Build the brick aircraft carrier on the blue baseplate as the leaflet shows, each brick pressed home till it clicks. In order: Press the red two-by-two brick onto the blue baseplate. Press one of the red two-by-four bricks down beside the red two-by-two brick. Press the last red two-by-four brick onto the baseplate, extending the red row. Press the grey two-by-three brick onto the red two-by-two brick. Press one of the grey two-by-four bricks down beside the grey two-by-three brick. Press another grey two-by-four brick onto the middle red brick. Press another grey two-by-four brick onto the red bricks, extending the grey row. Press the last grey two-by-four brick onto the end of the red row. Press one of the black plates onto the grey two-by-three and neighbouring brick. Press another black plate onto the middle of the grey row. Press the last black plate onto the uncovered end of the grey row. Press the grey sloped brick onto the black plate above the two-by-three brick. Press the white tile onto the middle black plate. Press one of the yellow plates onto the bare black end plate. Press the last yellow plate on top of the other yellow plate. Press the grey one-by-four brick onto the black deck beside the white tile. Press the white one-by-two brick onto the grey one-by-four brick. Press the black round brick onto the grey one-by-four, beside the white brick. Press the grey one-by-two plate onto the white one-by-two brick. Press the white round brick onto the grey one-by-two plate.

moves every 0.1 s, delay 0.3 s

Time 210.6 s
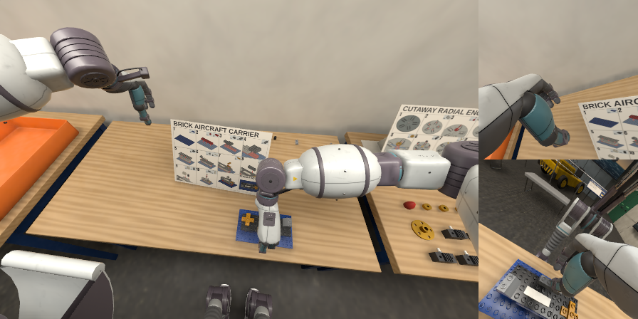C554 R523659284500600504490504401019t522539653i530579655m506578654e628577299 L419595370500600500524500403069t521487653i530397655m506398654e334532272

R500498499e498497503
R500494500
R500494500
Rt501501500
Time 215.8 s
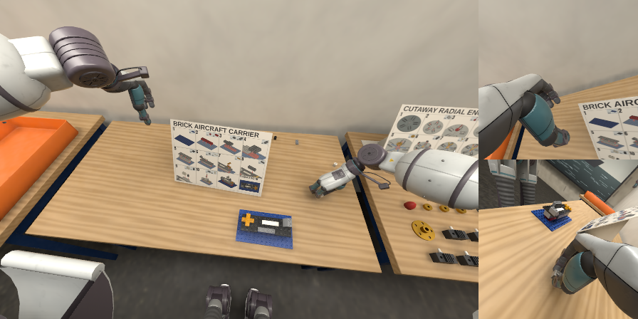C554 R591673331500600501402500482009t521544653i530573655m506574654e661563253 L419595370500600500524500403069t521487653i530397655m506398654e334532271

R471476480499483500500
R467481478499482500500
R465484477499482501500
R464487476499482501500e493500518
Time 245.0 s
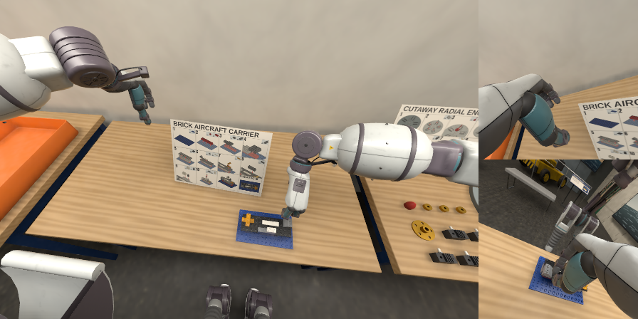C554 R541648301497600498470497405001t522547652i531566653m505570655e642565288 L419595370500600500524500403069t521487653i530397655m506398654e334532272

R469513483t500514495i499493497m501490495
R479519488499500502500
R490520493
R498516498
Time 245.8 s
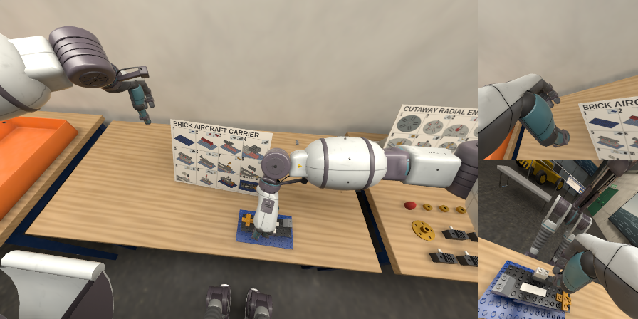C554 R520656289495600496471494405001t522547652i530567653m505570655e631575296 L419595370500600500524500403069t521487653i530397655m506398654e334532272

Ri500497499
R501502500
R502504500500501500500m501491496
R501504500
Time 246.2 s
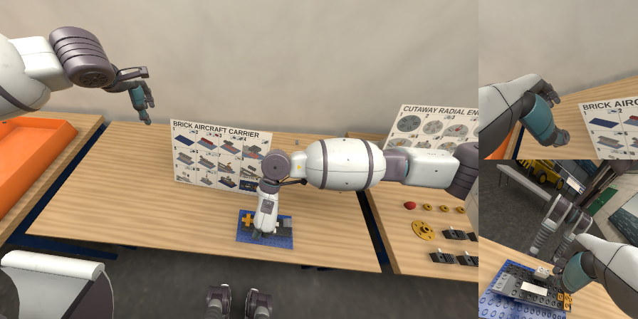C554 R520656289495600496471495405002t522546653i530567653m505571655e631575296 L419595370500600500524500403069t521487653i530397655m506398654e334532272

R500503500
R499502500
R499501501
hold
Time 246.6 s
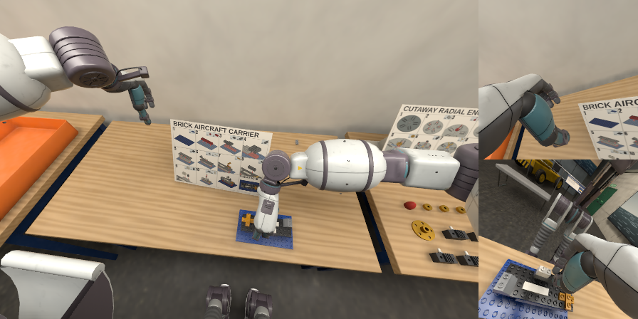C554 R520657289495600496470494405002t522546652i530567654m505571655e631576296 L419595370500600500524500403069t521487653i530397655m506398654e334532272

R501501501
hold
R502501500
hold
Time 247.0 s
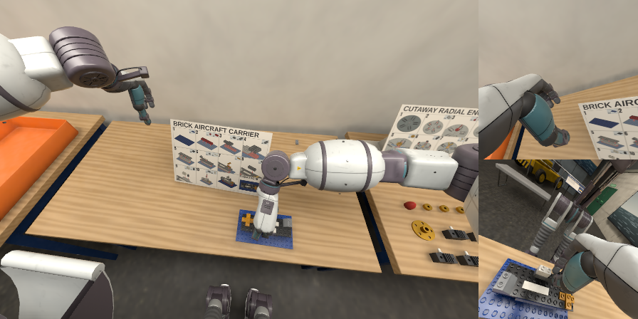C554 R520658289495600496470494405002t522546652i530567654m505571655e631576296 L419595370500600500524500403069t521487653i530397655m506398654e334532272

R501500498t500510497m501490495
Rt500512496i499496498
R499501498t500510497i499497499
hold
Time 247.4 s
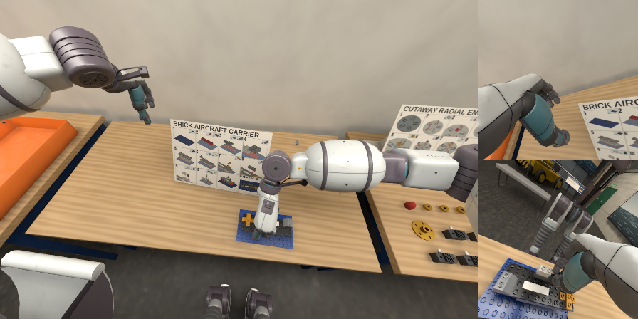C554 R520658289495600496470494405002t522546652i530567654m505571655e631576295 L419595370500600500524500403069t521487653i530397655m506398654e334532272

R498500500
R499500501t500512496i499496498
R500501501t499511497i500497499
Rt499510497
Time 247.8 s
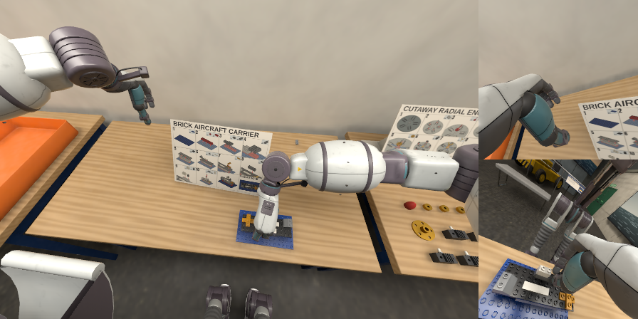C554 R520658289495600496470495405002t522546653i530567654m505570655e631576295 L419595370500600500524500403069t521487653i530397655m506398654e334532272

R501502501
Rt500512496i499496499
Rt500514495i499495498m501489494
R500501501t500515495i499494498
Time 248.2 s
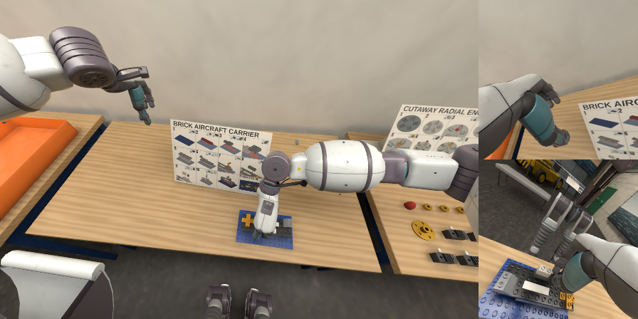C554 R520658289495600496470494405002t522546653i530567654m505570655e631576295 L419595370500600500524500403069t521487653i530397655m506398654e334532272

hold
Rm502489495
R500502500
R500503500
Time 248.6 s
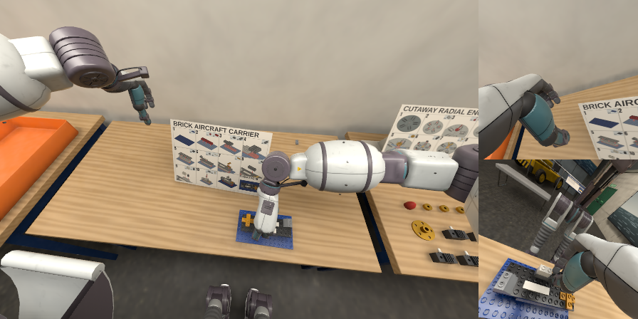C554 R520658289495600496470494405001t522547653i530567654m505570655e631576295 L419595370500600500524500403069t521487653i530397655m506398654e334532272

R500504500
R500504501
hold
hold
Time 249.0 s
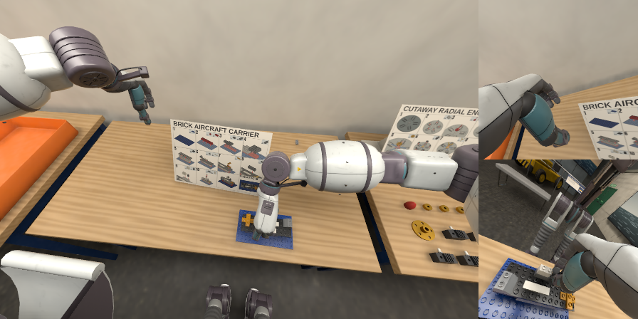C554 R520658289495600496470494405001t522547653i530567654m505570655e631577295 L419595370500600500524500403069t521487653i530397655m506398654e334532272

R501502500t500507498i500497499m501495498
R501501500t500501500i500500501m500499500
Rt500499500i500501500m500501500
R501500500
Rt500499499i500501499m500501499
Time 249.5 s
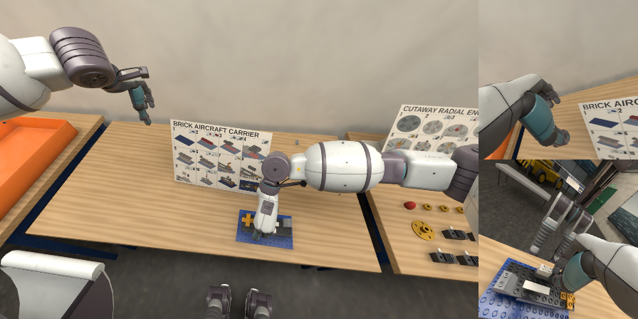C554 R520658289495600496470494405002t522546653i530567654m505571655e631577295 L419595370500600500524500403069t521487653i530397655m506398654e334532272

R500499500t500499500i500502500
R500493500t500495500i500506500m500504499
R500485500t500495500i499509500m501504499
R500479500t500496500i499508500m501504499
